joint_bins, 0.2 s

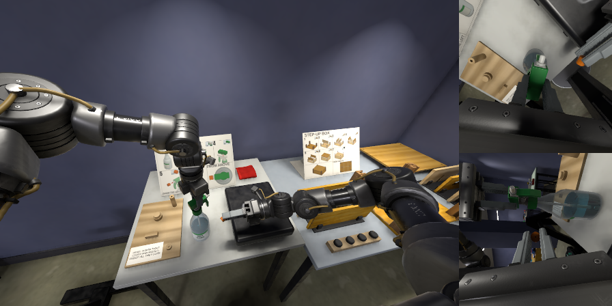R joints 70 50 -114 112 13 21 -51, 444 -80 995, 8 99 -13, 32 -15 -94, 17. L joints 112 -1 -114 94 -65 20 -60, 499 13 1044, 0 1 -100, -90 -43 -1, 25. Torso joints 792. Base. Camera 135 -21 1505, 79 -18 -58, -23 -97 0

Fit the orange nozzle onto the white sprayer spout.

118 119 146 102 143 155 158 0 128 128 128 128 128 128 128 0 128 128 128 128
